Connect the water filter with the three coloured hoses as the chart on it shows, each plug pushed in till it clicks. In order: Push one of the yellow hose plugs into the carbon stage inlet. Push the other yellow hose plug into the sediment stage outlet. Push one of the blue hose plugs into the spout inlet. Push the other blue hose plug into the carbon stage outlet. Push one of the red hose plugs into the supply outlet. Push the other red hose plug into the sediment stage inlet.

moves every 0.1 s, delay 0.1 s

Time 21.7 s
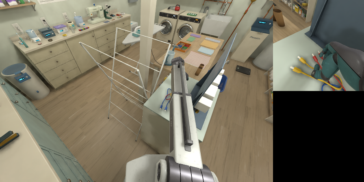C548 R611674439497597525589514456013t517525604i517570605m506537587r492531578l482532570e582621412 E500549

R504525506
R501514502
hold
hold
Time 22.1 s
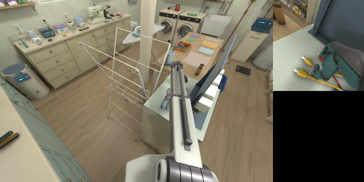C548 R613684443499596527589514456013t517525604i517570605m506537587r492531578l482532570e583630415 E500549

hold
R503504507500501499500
R505509513
R505514515500501500500
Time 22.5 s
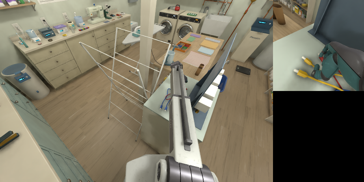C548 R614684444499596527588513455013t517525604i517570605m506537587r492531578l482532570e583631416 E500549

R504516512
R502515508
R500514505
R500510503
